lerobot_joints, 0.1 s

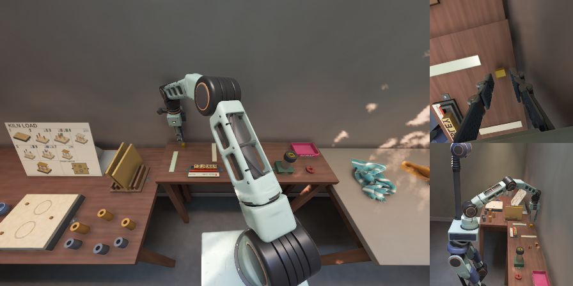R joints -18 55 19 63 -17 64 -53, 596 292 75, 0 0 -100, 100 -2 0, 34. Torso joints 383. Base. Camera 0 130 659, 68 -4 -73, -6 -100 0
{"j1.pos": -17.8, "j2.pos": 55.0, "j3.pos": 18.5, "j4.pos": 63.2, "j5.pos": -16.7, "j6.pos": 64.4, "j7.pos": -52.7, "grip.pos": 25, "t1.pos": 382.8, "forward.pos": 0.0, "left.pos": 0.0, "turn_left.pos": 0.0}

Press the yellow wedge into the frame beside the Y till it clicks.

{"j1.pos": -17.9, "j2.pos": 54.8, "j3.pos": 18.3, "j4.pos": 63.6, "j5.pos": -16.9, "j6.pos": 64.0, "j7.pos": -52.3, "grip.pos": 25, "t1.pos": 382.8, "forward.pos": -0.1, "left.pos": 0.0, "turn_left.pos": 0.0}
